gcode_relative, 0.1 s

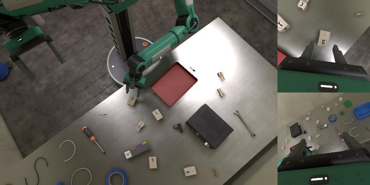R 319 -505 515, 77 -7 -63, -21 -97 -15, 110. L 452 -282 83, 26 -40 -88, -84 -55 0, 56. Camera 714 -377 1032, -25 12 -96, 60 80 -5

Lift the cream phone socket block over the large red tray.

T2 G91 G1 X2.7 Y-3.0 Z-13.6 A0.0 B0.1 C-0.3 S56.0
